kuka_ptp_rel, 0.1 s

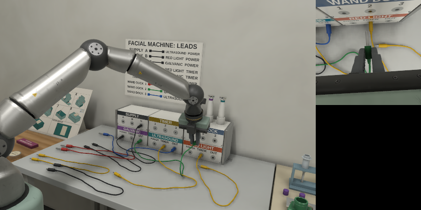R joints 10 50 -37 76 55 55 -71, 651 -319 114, 38 5 -93, 13 -99 -1, 12. Torso joints 526. Base. Camera -272 -705 509, 82 51 -25, 53 -84 4

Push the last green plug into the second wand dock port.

PTP_REL {A1 0.18, A2 0.92, A3 0.06, A4 -1.45, A5 -0.02, A6 0.10, A7 1.03}
GRIP(0.2)
